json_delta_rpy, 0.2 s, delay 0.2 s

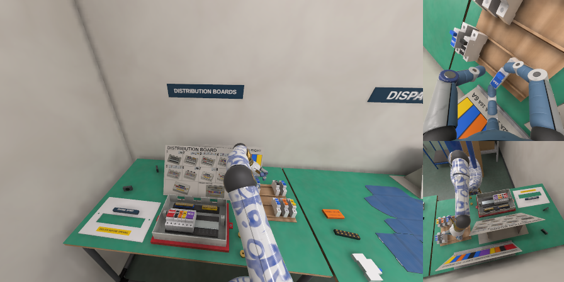R 649 -80 92, 1 -54 -84, 1 84 -54, 42, tips 0 -25 144, 28 13 146, -28 13 146. Base. Camera 30 158 720, 86 6 -51, 7 -100 0

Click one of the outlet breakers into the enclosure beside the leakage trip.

{"arm": {"position": {"x": -28.6, "y": 19.9, "z": 13.4}, "grip": 0.19}}
